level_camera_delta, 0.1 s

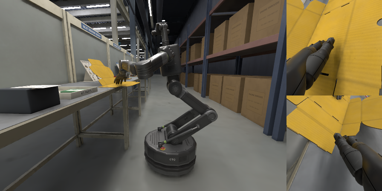R -227 91 1628, -1 100 -1, -29 -1 -96, 29, tips 56 104 74, 27 143 97, 4 153 102, -18 145 98, -40 121 88. L -184 133 1140, -3 100 4, 43 5 -90, 28, tips 55 -104 74, 27 -141 99, 4 -153 102, -17 -143 99, -40 -123 85. Base. Camera 938, 0 18 98, 100 2 0

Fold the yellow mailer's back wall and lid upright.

R529494487508495497500t501500500i500500500m500500499r501499499l499502497 L501506495495499496485t500500500i501500500m497515514r500499499l500500500
